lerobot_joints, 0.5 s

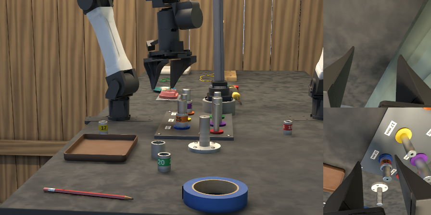R joints 54 -23 123 73 95 22, 152 -171 116, 14 4 -99, -52 85 -4, 58. L joints 0 25 76 79 90 2, 397 296 112, -1 -1 -100, -3 100 -1, 75. Camera 1617 -162 349, -98 -1 -20, -1 100 0
{"right_j1.pos": 54.1, "right_j2.pos": -22.9, "right_j3.pos": 122.9, "right_j4.pos": 73.0, "right_j5.pos": 95.2, "right_j6.pos": 22.2, "right_grip.pos": 77, "left_j1.pos": 0.2, "left_j2.pos": 25.0, "left_j3.pos": 76.2, "left_j4.pos": 79.4, "left_j5.pos": 89.5, "left_j6.pos": 1.9, "left_grip.pos": 100}

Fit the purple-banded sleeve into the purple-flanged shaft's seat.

{"right_j1.pos": 87.7, "right_j2.pos": -20.8, "right_j3.pos": 122.0, "right_j4.pos": 71.5, "right_j5.pos": 102.6, "right_j6.pos": 43.4, "right_grip.pos": 72, "left_j1.pos": 0.2, "left_j2.pos": 25.0, "left_j3.pos": 76.2, "left_j4.pos": 79.4, "left_j5.pos": 89.5, "left_j6.pos": 1.9, "left_grip.pos": 100}
